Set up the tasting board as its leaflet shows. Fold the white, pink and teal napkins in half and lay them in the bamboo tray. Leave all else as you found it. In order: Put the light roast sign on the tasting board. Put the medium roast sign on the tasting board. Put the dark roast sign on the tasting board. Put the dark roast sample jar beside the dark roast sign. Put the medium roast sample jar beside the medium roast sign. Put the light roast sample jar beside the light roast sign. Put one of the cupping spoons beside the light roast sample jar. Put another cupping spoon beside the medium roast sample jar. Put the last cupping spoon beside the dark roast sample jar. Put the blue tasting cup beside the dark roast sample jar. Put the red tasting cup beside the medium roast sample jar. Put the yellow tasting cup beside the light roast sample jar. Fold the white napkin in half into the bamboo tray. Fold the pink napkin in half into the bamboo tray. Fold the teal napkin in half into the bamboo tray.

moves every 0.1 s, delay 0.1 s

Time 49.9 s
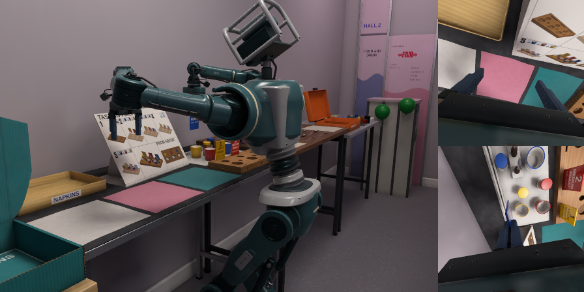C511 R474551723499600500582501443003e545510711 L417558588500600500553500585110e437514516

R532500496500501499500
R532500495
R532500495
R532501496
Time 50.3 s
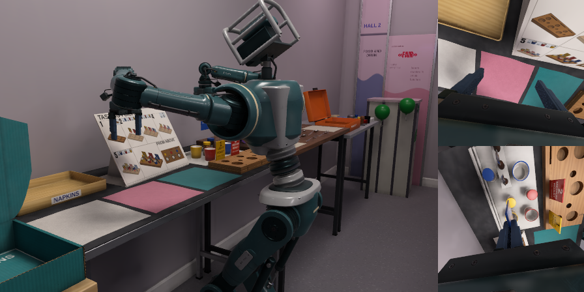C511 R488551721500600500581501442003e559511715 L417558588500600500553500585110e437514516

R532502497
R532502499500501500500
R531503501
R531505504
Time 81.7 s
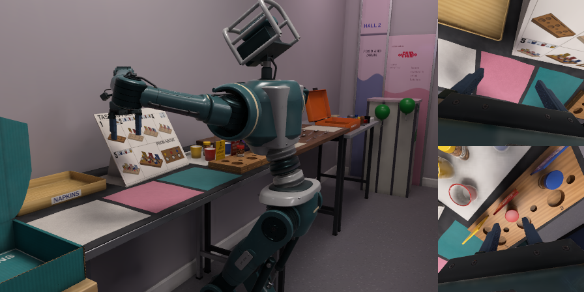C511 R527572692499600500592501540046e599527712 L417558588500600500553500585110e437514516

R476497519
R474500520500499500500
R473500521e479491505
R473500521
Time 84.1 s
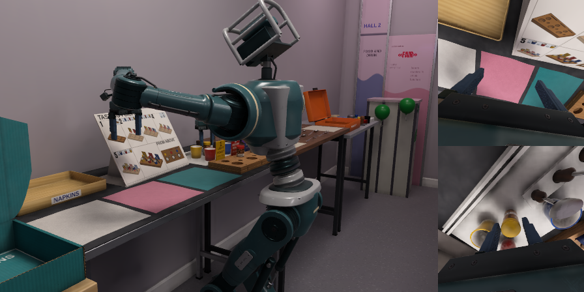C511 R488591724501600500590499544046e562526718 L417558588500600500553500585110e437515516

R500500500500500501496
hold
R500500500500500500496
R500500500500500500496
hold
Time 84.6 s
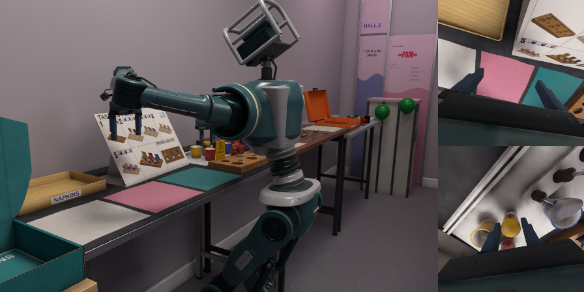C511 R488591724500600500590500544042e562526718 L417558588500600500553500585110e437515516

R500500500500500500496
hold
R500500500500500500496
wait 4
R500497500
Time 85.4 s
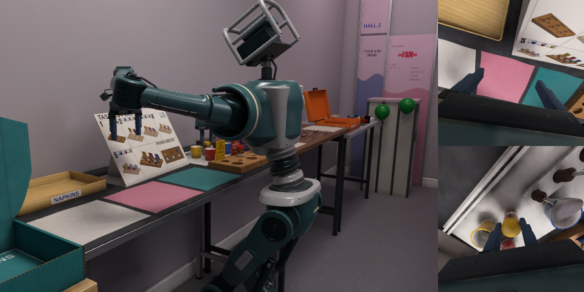C511 R488591724500600500590500544036e562526718 L417558588500600500553500585110e437515516

R500494500
R500488500
R500482500
R500474500
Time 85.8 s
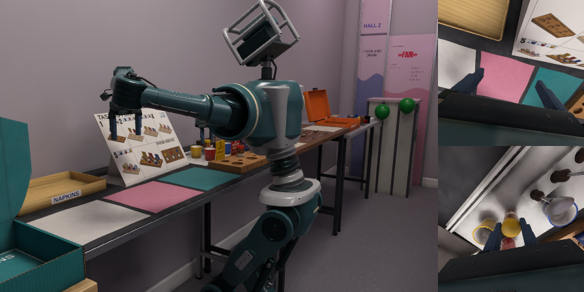C511 R488588724500600500590500544036e562525718 L417558588500600500553500585110e437515516

R500470500
R500468500
R500468500
R500468500
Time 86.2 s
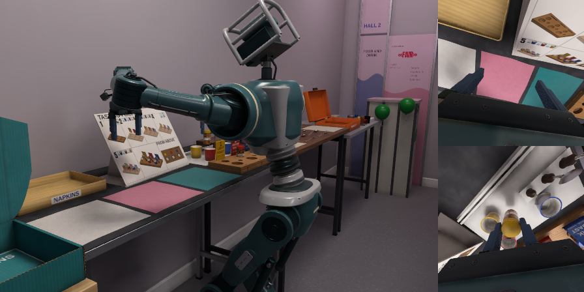C511 R488575724500600500590500544036e563522717 L417558588500600500553500585110e437515516

R500468499
R501471496e499488498
R503477491e501488498
R507486482500501499500
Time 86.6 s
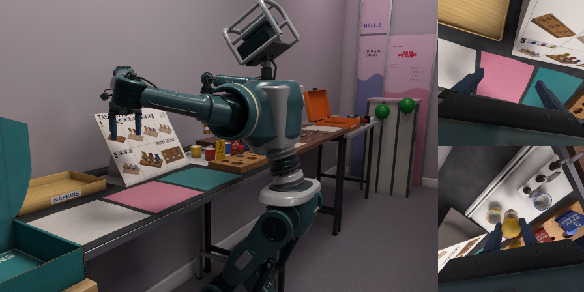C511 R488562723500600500590500544036e563517717 L417558588500600500553500585110e437514516

R510494475
R512499472
R512500470
R512500469
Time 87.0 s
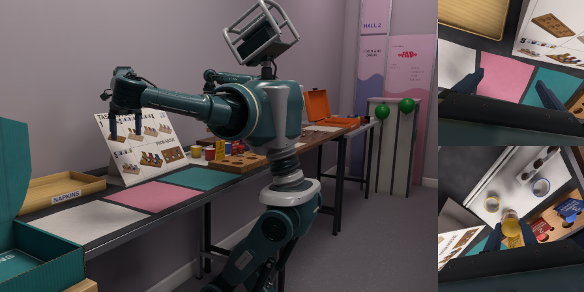C511 R493559712500600500590500543036e566515716 L417558588500600500553500585110e437514516

R512500469499501500500
R512500470
R512500470
R512500470500501499500
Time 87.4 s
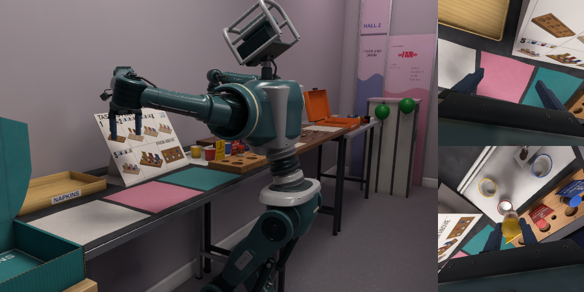C511 R498559698500600500591500542036e569515716 L417558588500600500553500585110e437514516

R512500469
R512499470
R513500470e501494499
R513500470499501500500
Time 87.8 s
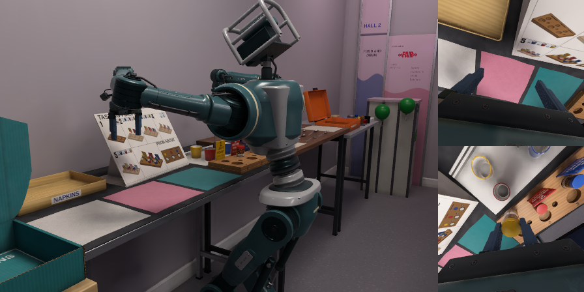C511 R503559685500600500591500542036e570515716 L417558588500600500553500585110e437514516

R512500469
R511501470
R511503473500500499500
R508510480
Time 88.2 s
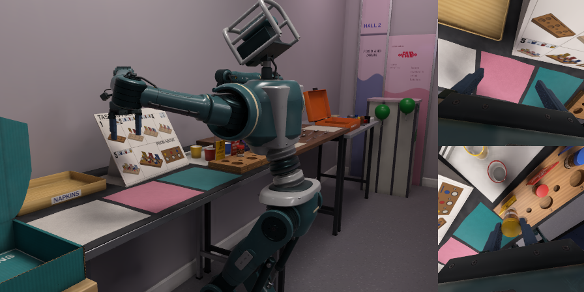C511 R508560671500600500591500541036e568512716 L417558588500600500553500585110e437514516

R505518487
R502526494
R500531499
R500532500e500510503
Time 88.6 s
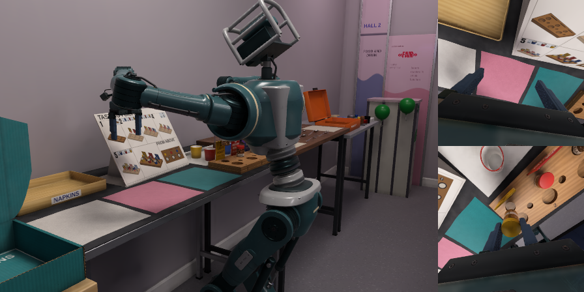C511 R509569666501600500591499541036e565514716 L417558588500600500553500585110e437514516

R500530500
R500525500
R500520500
R500513500
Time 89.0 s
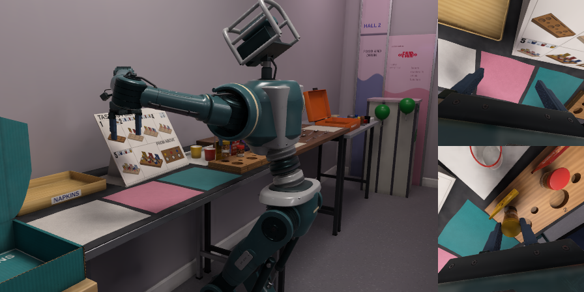C511 R509581666501600500591499541036e564518717 L417558588500600500553500585110e437514516

R500507500
R500504500
hold
hold
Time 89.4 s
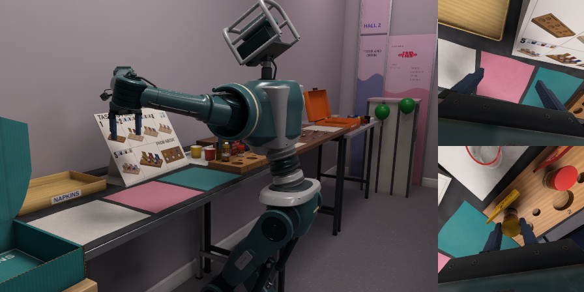C511 R509584666501600500591499541036e564520717 L417558588500600500553500585110e437514516

hold
R500500501
R499501502
R499502501
R499503500
R500504500
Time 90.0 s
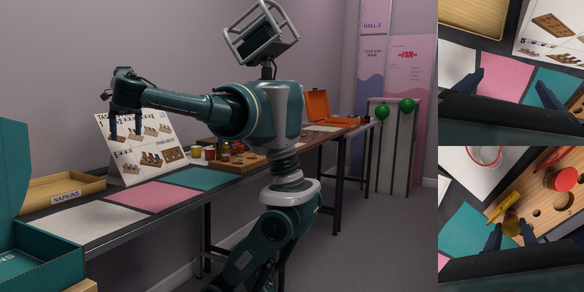C511 R509585667501600500591499541036e564521717 L417558588500600500553500585110e437514516

R500504500
R500503500
R500503500
hold
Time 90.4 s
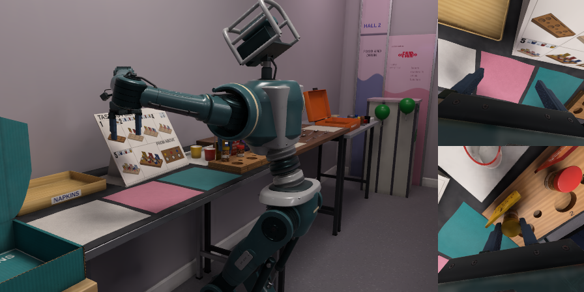C511 R509586667501600500591499541036e563521717 L417558588500600500553500585110e437514516

hold
hold
R500501500
R500502500
R500503500
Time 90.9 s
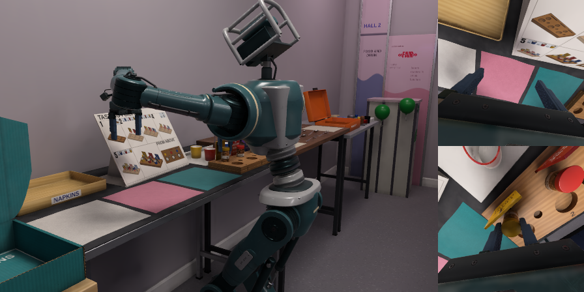C511 R509587667501600500591499541036e563522717 L417558588500600500553500585110e437514516

R500505500
R500506500
R500505500
R500504500
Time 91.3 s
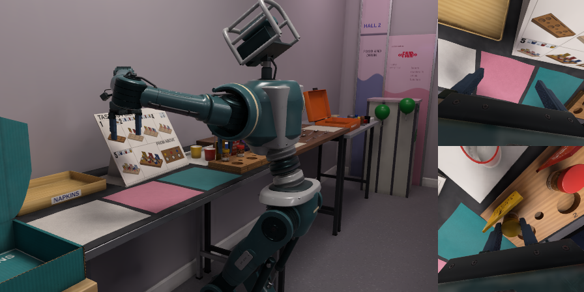C511 R509589667501600500591499541036e563523717 L417558588500600500553500585110e437514516

hold
R500501500
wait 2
R500501500500501500510
hold
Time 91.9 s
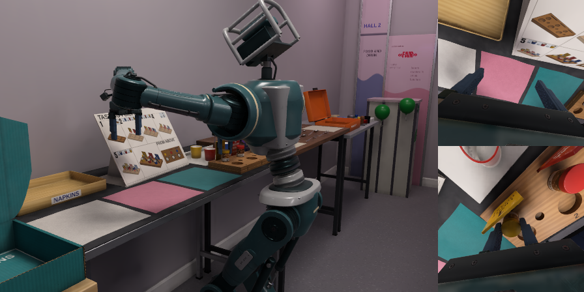C511 R509590667501600500591499541036e563523717 L417558588500600500553500585110e437514516

hold
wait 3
R500498500
R500494500
R500488500
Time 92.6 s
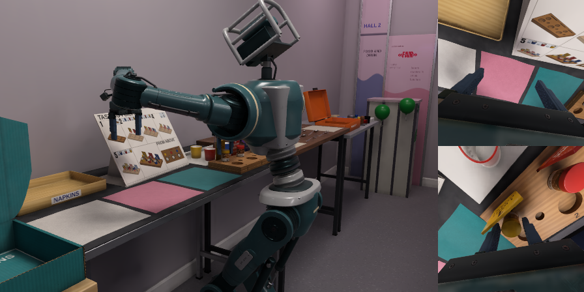C511 R509590667501600500592499540046e563523717 L417558588500600500553500585110e437514516

R500483500
R500478500
R500473500e505485499
R500471500
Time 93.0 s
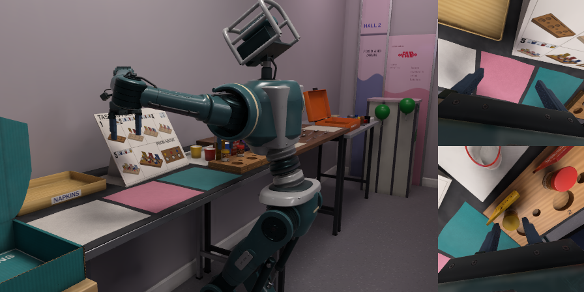C511 R509583667501600500592499540046e564520717 L417558588500600500553500585110e437514516

R500472501500499500500
R499478506500495500500
R498485511500491500497
R498493515500487500500
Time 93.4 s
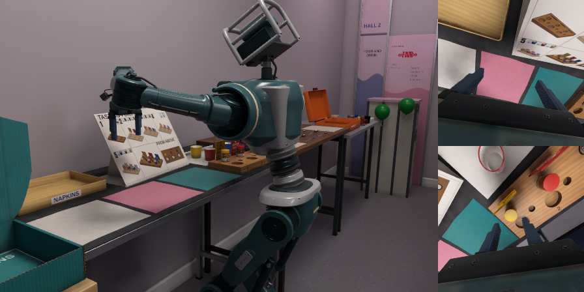C511 R509571668500600500590500543046e566515716 L417558588500600500553500585110e437515516

R497498519500485500500
R496501520500484500500
R496501521500483500500
R497501520500483500500
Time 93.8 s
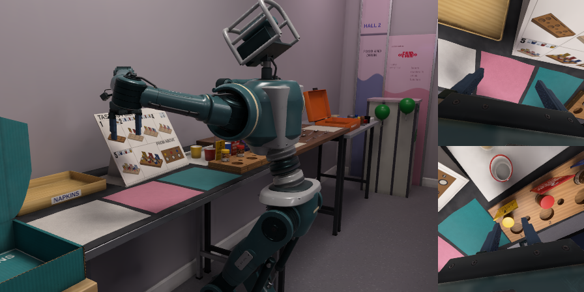C511 R508569676500600500579500561043e570517717 L417558588500600500553500585110e437515516

R497500520500484500500
R496500520500484500500
R496501520500483500497
R497501520500483500500
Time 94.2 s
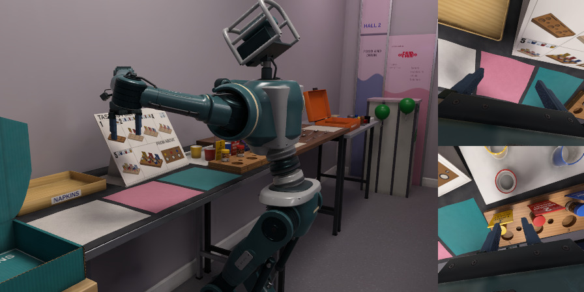C511 R506569685501600500561500579043e574519717 L417558588500600500553500585110e437515516

R497500520500483501500
R496500521500483501500e504499499
R496500520500484500500
R496500520500484500500
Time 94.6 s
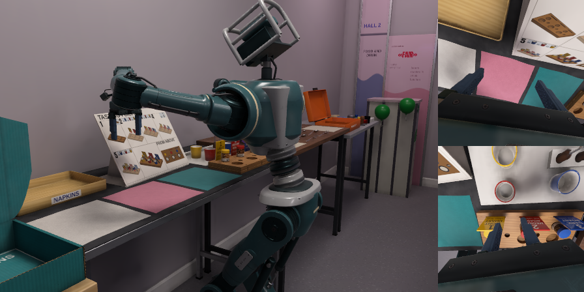C511 R505570694500600499539500592040e576520717 L417558588500600500553500585110e437515516

R497501520500483500497
R497501520500483501500
R497500520501484501500
R496500520501484500500
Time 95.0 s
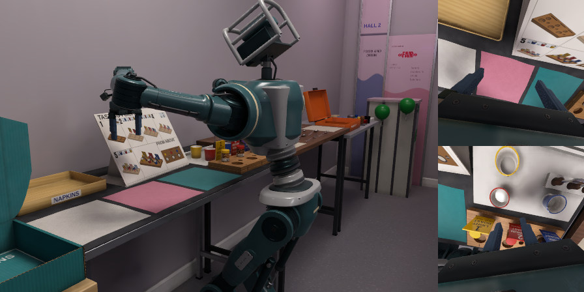C511 R504570703500600499514501599037e577521717 L417558588500600500553500585110e437515516

R496500520500483500500
R496500520500483500500
R497500520500484500500
R497501520500483500500
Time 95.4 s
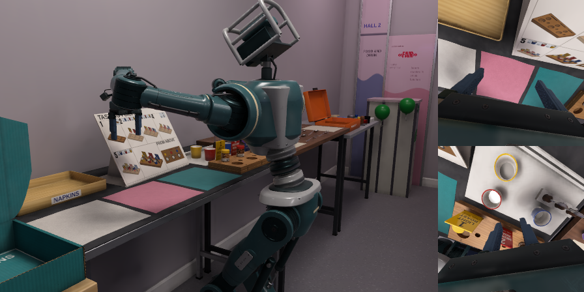C511 R503570711501600500489500599037e577522717 L417558588500600500553500585110e437515516

R497501520500483500497
R496500520500483501500
R496500520501483501500
R497501520501484500500
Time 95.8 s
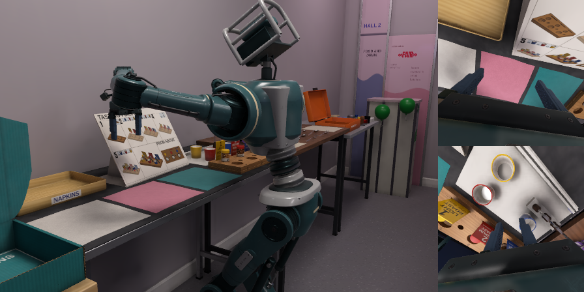C511 R501570720500600499464501593034e576523717 L417558588500600500553500585110e437515516

R497501520500484500500e495497500
R496500521500483500500
R496500520500483500497
R497500520500484500500
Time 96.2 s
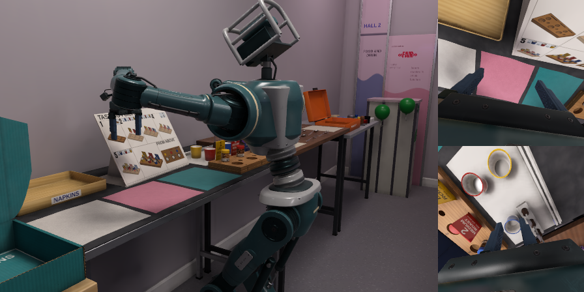C511 R500570729501600500442501581034e573522717 L417558588500600500553500585110e437515516

R497500519500485501500
R497500516501487501500
R498500513501489500500
R498500509500493500500
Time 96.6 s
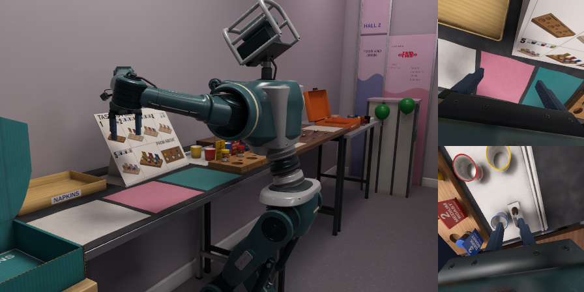C511 R499570737500600500425500566031e571522717 L417558588500600500553500585110e437515516

R499500505500496500500
R500500502
R500500501
hold
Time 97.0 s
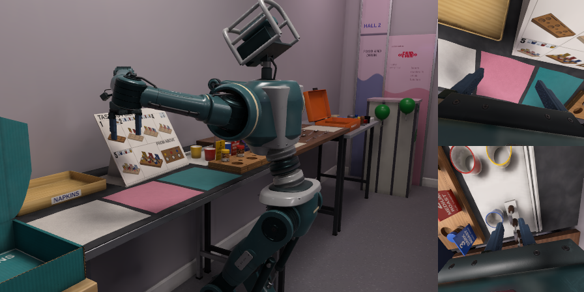C511 R498570740500600500420500560031e569522718 L417558588500600500553500585110e437515516

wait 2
R498500500 B499499500
R496500500 B497498500
R495500500 B495497500
R493500499 B493496500
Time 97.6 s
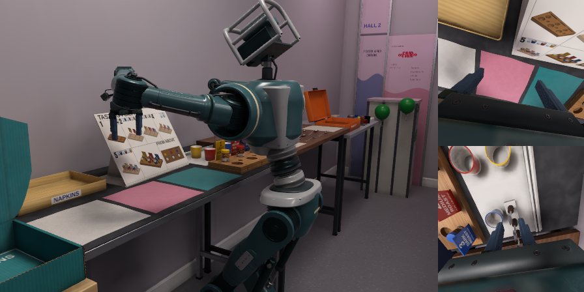C511 R498571740500600500420500560031e569522718 L418558588500600500553500585110e438515516

R490500499 B492495500
R488500500 B491494500
R487500500 B490493501
R487500500 B488493501
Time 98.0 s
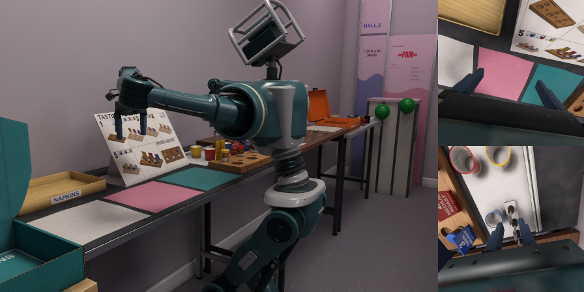C511 R498570740500600500420501560031e569522717 L422558588500600500553500585110e442515516

R485500500 B487492500
R484500500 B487492500
R484500500 B487491500
R485500500 B487492500
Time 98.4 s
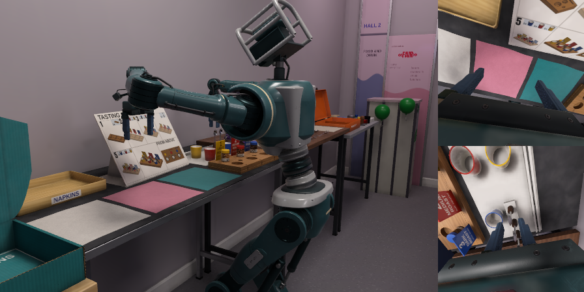C511 R498571740500600500420501560031e568521717 L429558587500600500552500585110e448515516

R485500500 B487492501
R486500500 B488493501
R487500499 B489493500
R489500500 B491494500
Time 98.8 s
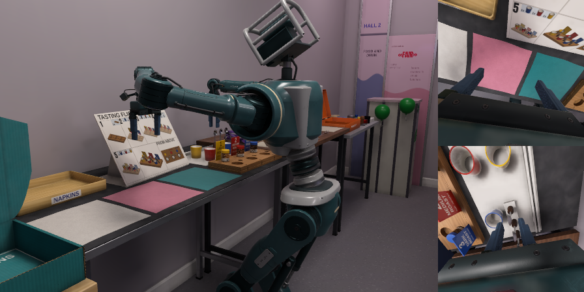C511 R498570740500600500420501560031e568521715 L435558587500600500552500585110e455515516

R490500500 B492495500
R492500500 B494496500
R494500499 B495497500
R496500500 B497498500
